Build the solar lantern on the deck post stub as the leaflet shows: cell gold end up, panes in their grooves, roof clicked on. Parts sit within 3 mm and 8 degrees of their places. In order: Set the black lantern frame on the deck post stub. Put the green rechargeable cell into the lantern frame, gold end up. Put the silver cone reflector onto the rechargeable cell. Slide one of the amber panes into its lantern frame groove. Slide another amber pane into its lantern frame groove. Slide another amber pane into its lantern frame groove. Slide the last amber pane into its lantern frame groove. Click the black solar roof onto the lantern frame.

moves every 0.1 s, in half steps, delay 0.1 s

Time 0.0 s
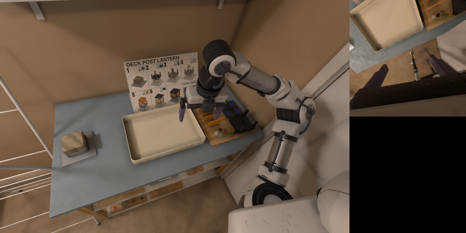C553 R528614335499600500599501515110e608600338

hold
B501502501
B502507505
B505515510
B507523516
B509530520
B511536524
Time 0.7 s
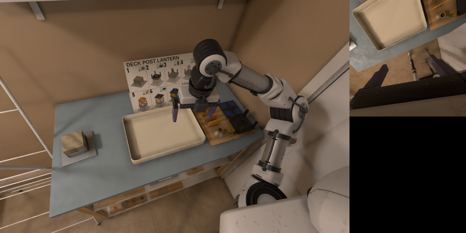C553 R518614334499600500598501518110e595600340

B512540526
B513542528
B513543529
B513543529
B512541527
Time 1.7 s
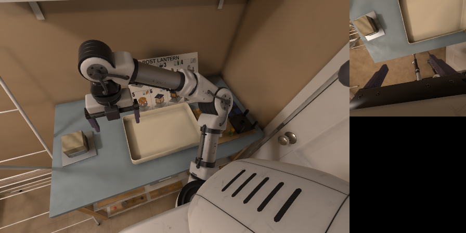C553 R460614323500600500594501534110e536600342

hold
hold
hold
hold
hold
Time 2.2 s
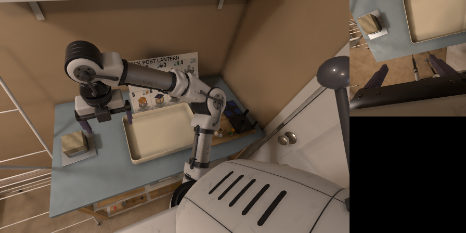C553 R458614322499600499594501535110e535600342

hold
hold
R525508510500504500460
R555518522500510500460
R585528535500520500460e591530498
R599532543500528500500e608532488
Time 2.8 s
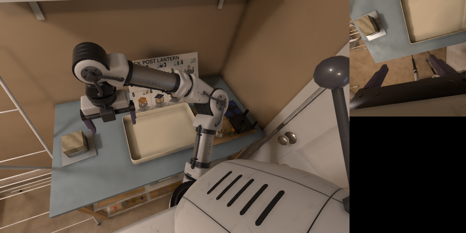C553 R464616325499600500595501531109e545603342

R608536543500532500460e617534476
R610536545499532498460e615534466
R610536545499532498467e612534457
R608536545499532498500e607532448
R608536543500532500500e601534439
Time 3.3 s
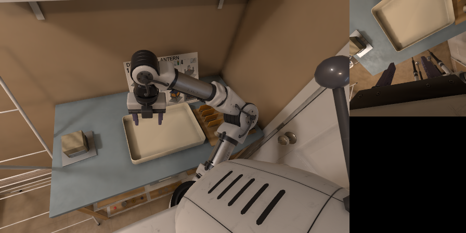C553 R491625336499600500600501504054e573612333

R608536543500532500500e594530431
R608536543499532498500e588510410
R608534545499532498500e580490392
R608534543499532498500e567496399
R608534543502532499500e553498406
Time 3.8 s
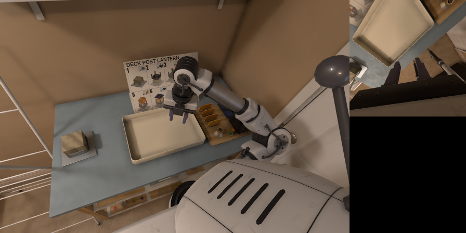C553 R518634347499600499597501476040e594615311

R608536545502532499500e544510422
R608536545502534499500e537522439
R608536545500532500500e527514445
R608536545499532498500e518498444
R608534545499532498500e515500454
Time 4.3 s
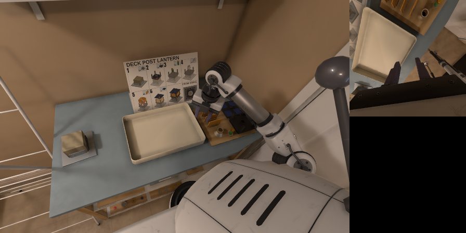C553 R545644359499600499587501450040e603618295

R606536544502532499500
R606536546502532499500
R606536546502532499500
R606536546499532498500
R606538546499532498500
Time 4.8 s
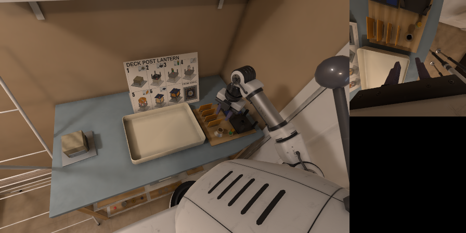C553 R572652370499600500570501428040e606623290

R607536548500532500500
R607536548502532499500
R605538547501532497500
R600542546501532497500
R588544542502528499500
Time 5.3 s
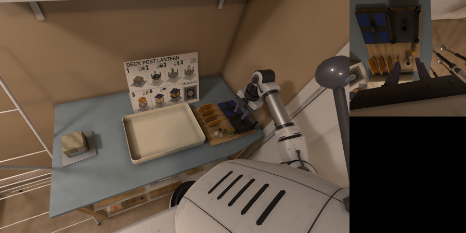C553 R599662381499600499547500412040e607628295

R572546533502524499500
R545552524500514500500
R523556515
R507546508501502497500
R501532504
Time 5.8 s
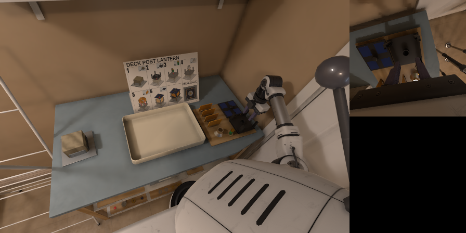C553 R613675387499600499534500406040e607634298

hold
hold
R498500501
hold
hold
R501520504499498503500
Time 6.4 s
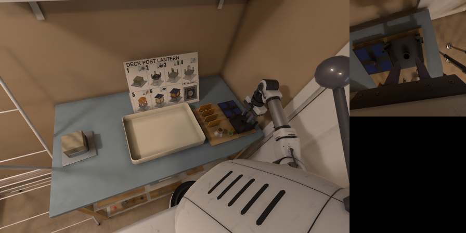C553 R613677387500600500533500406040e608635298

R503540508
R503554508
R501550504
R500542500
R500530500
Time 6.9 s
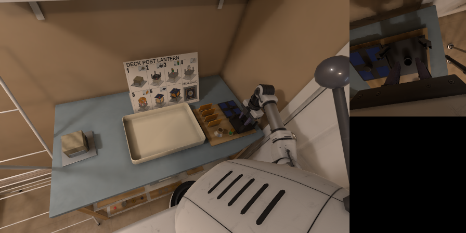C553 R614688388499600500534500406040e608641299

R500518500
hold
hold
R500498500500500500460
hold
hold
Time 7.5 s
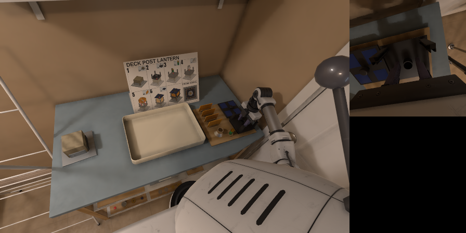C553 R614690388499600499534500406039e609642298

hold
hold
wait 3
R498472501
R493442498
R470416494
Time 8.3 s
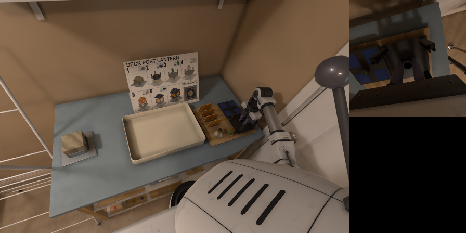C553 R613687389499600500534500406023e608639299

R440414488
R410430482500498500500
R392454478
R382476475500498500500e497474491
R380486476
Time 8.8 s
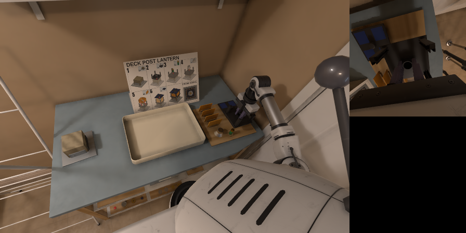C553 R594671385500600500535500406023e607630296

R380490474
R378490475
R378490475501498502500
R378490477
R378492477
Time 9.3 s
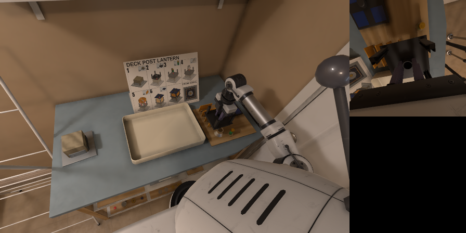C553 R564668378500600500536500407023e605626299

R378492477498498501500
R378490477
R378490475
R378490475e460468549
R378490477500498500500e454470555
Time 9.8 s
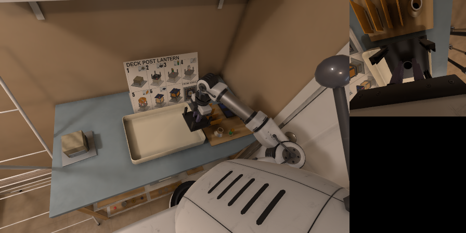C553 R534666372500600500537500407023e597620311

R378490477e453496570
R378490477501498502500e449504574
R378490477501498502500
R380490476e431492572
R380490476e424504577
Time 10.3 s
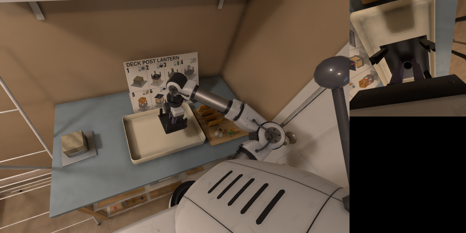C553 R503664366500600500538500408023e582617328

R381490478e416498572
R378490477500498500500e408488562
R378488477e400502564
R378490477501498502500e396508560
R378492477501498502500
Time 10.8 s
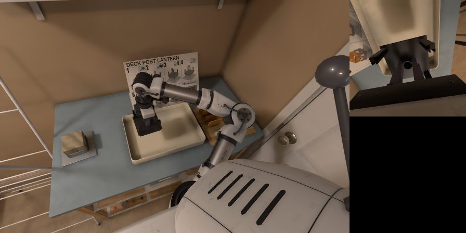C553 R473661360500600500539500408023e559617345

R380490474
R380488474
R378490477e381512529
R379492478501498502500e375520525
R378492477e379512513
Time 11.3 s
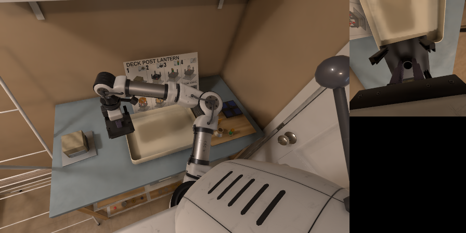C553 R443659354500600500540500408023e529617352

R380490476500498500500
R380488476
R378492477
R378496477503498501500
R385504476
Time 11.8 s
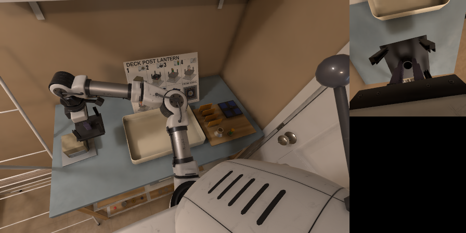C553 R413657347501600499541499409023e498617349

R404518482501498502500
R428532488
R457548494
R480558499
R496550501
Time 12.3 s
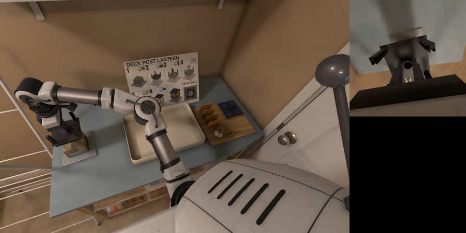C553 R394664343500600500542500409023e483622344

R501532502
R502514499
hold
hold
hold
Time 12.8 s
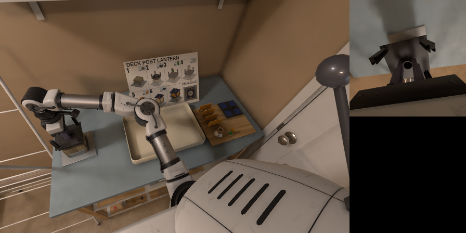C553 R394670344500600500542500409023e484624345

R506498493
R512498487
R510506488
R504516494
R500526500
R500526500
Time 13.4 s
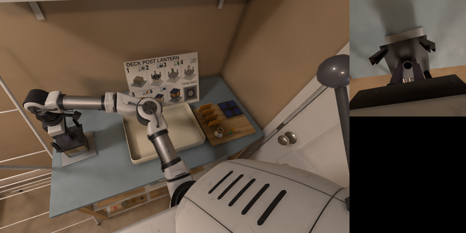C553 R395672342500600500542500409023e485625347

R500522500
R500518500
R500514500
R500510500
hold
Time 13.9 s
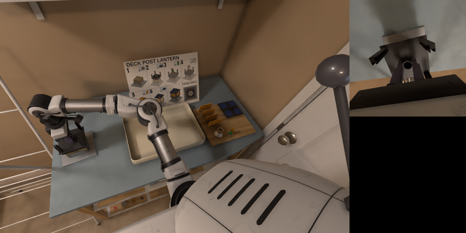C553 R395677342500600500542500409023e486627347

hold
R500502500502500499517
hold
hold
hold
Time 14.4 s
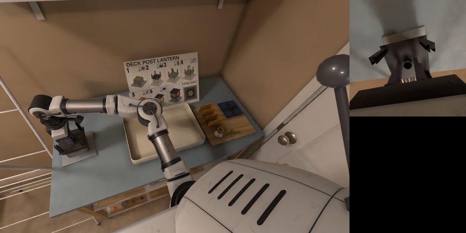C553 R395678342500600500542500409040e486627347

hold
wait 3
R500472500
R503442501
R513412501
R531402503
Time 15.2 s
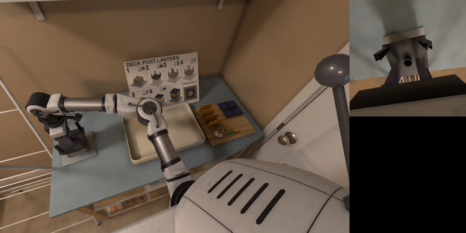C553 R395670342500600500542500409040e486622346

R559412510
R587436515
R607468518
R615490517
R618504519
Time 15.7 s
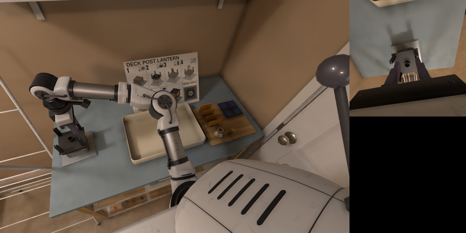C553 R414654345499600501542501409040e506615350

R620508518
R620512518
R620512518
R618512519
R618512519
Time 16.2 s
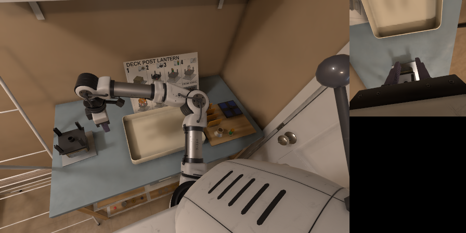C553 R443656349499600501542501409040e536616352

R620512518
R620512518
R617512517
R617510517
R618510519
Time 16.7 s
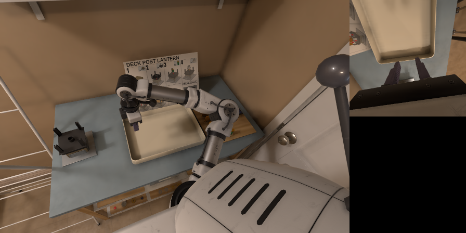C553 R473659354499600500542500409040e564623345

R618510519e604506434
R618512519e598500425
R619510516e593496417
R617510517e584500416
R617512517e575510419
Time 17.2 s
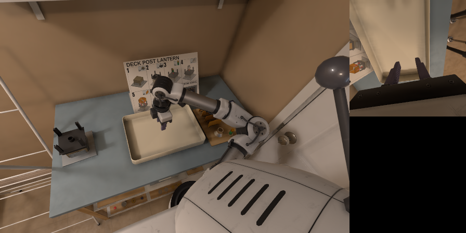C553 R502661358499600500542501409040e588624327

R617510517e567508416
R617510517e557502413
R616510519e550502416
R616510519e540494417
R618510519e534498424
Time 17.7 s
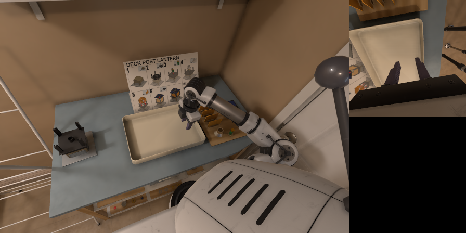C553 R531664363499600500542501409040e602626306

R617510517e529510434
R615510517e526520444
R615512517e517500443
R617510517e512492446
R617510517e510502458
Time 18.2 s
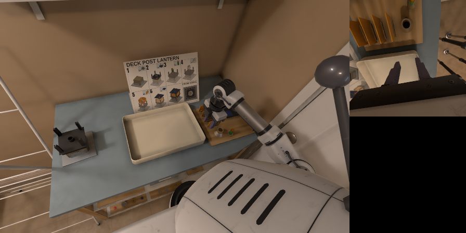C553 R561667367499600500542500409040e608627290

R616512519500500500500e511518472
R613516518e509520479
R601522514
R583530512
R555542510
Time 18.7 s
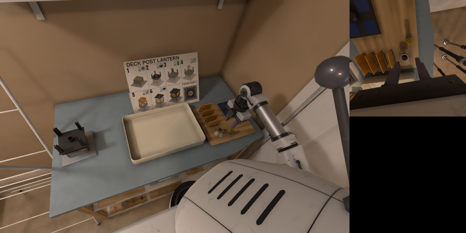C553 R588671371499600500542501409040e610632285

R530550506
R510544503
R503530501
R498514501
hold
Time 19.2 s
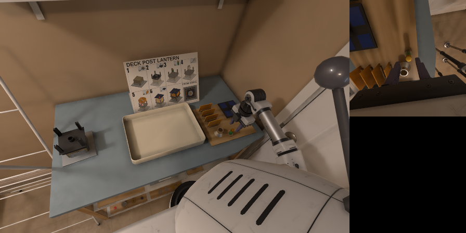C553 R594681372500600500542500409040e611637284

hold
R500500500
hold
R491502499500494500500
R477502500500484500500
R468504501500474500500
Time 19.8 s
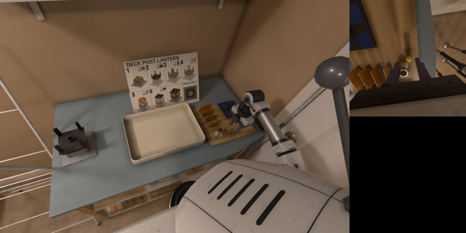C553 R592681372500600500546500411040e611637284

R470504500500468500500
R474504499500464500500
R478502499500462500500
R479502501500462500500
R479502501500462500500
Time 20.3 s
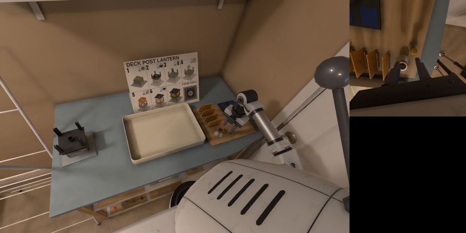C553 R586682372500600500571500429040e611638286

R478502499500462500500
R477502500498462501500
R474502499498464501500
R468504499500470500500
R472504500500480500500
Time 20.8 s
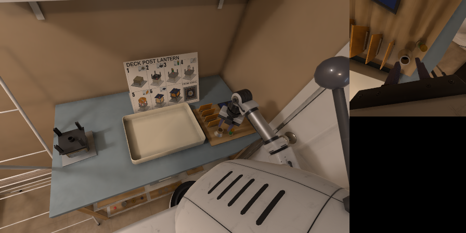C553 R579682372500600500589500455040e611640289

hold
hold
hold
hold
R517500500
R538500499
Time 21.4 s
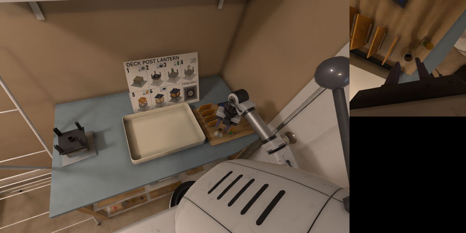C553 R577683372500600500591500458040e611640289

R563500496
R573500496
R565500497
R547502500
R523500500
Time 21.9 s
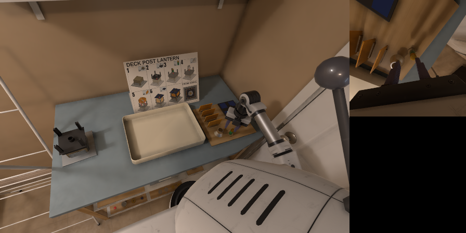C553 R592683372499600500591500458040e612641285

hold
hold
hold
R503520501
R504536500
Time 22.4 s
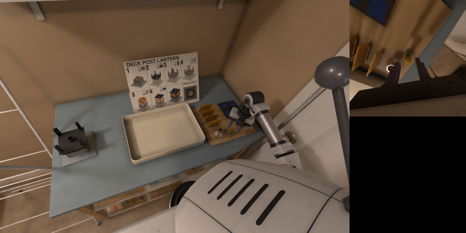C553 R594684372500600500591500458040e612642284

R504542499
R502530499502500499500
R500518500
hold
hold
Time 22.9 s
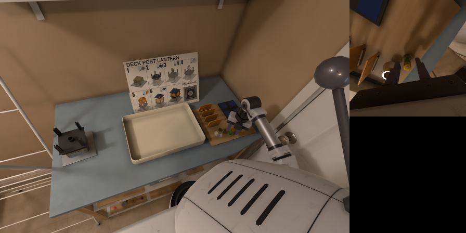C553 R595690372500600500591500458040e613645283

R500500500500500500460
hold
hold
hold
hold
hold
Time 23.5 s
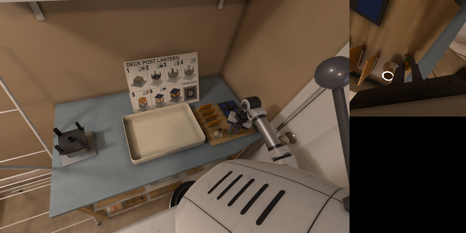C553 R595690372500600500591500458017e613645283

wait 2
R500470500
R496442500
R466424493e489430504
R430430490e486426503
R401446485
R386466485
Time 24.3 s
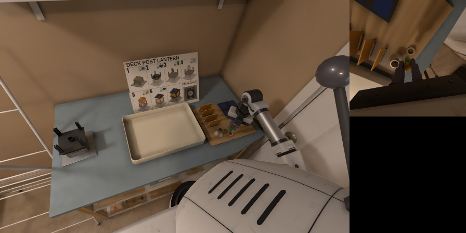C553 R586676370500600501591500458017e610632284

R380480482
R378484481
R378486481
R379486483
R379486483
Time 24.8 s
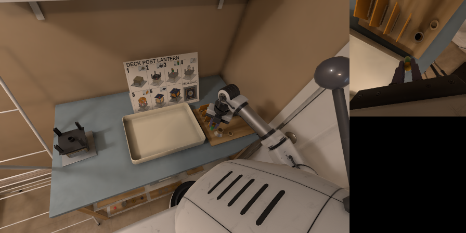C553 R556671366500600501591500458017e607626293

R379486483e472480564
R380488482
R380488482
R379486483
R379484483e444476578
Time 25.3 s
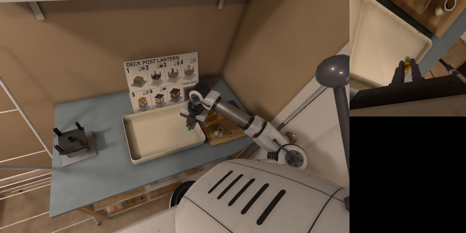C553 R526668361500600500591500458017e597619310

R379486485e437484583
R381486484e431502591
R380486482e424498588
R379486483e415504587
R379486483e404502582
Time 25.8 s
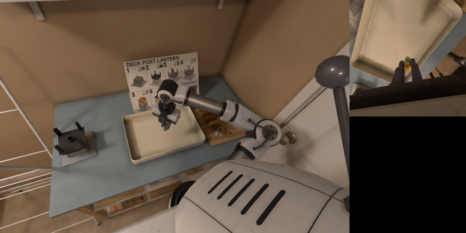C553 R496664357500600500591500458017e579617332

R379486483e398494571
R379486483e394496565
R380486482e388506560
R380488482e384502549
R379486485
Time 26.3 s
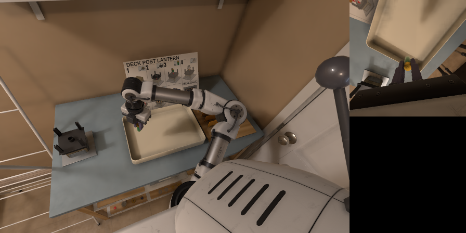C553 R465661352500600500591500458017e552617348

R379486483
R379486483
R379486483e377512518
R379484483e374518512
R379488483
